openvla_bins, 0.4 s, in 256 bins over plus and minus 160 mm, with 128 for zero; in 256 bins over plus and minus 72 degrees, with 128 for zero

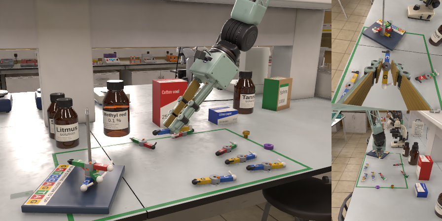R 26 37 901, -59 80 -8, -41 -22 88, 29. Base. Camera 1296, 1 -97 -24

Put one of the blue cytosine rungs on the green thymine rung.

74 83 78 126 130 128 28 128 128 128
